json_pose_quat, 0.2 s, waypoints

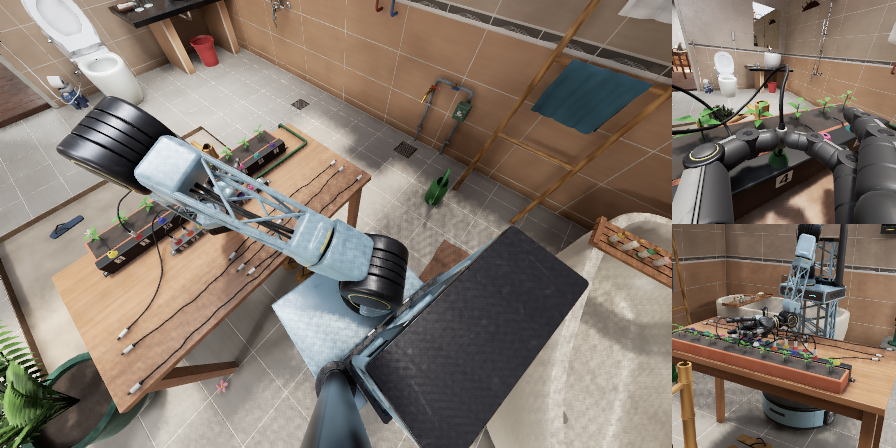R 819 152 103, 94 -33 -11, -33 -94 4, 4, tips 0 -18 158, 30 87 179, 0 10 161, -30 88 179. Base. Camera -8 163 829, 39 -30 -87, -61 -79 0
{"arm": {"position": [0.819, 0.152, 0.103], "rotation": [0.127, 0.736, -0.111, 0.655], "gripper": 0.004, "thumb": [0.000, -0.018, 0.158], "index": [0.030, 0.087, 0.179], "middle": [0.000, 0.010, 0.161], "ring": [-0.030, 0.088, 0.179]}, "base": [0.000, 0.000, 0.000]}

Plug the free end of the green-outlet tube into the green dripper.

{"arm": {"position": [0.820, 0.152, 0.104], "rotation": [0.120, 0.736, -0.118, 0.655], "gripper": 0.000, "thumb": [0.000, -0.006, 0.151], "index": [0.030, 0.091, 0.178], "middle": [0.000, -0.010, 0.148], "ring": [-0.030, 0.091, 0.178]}}
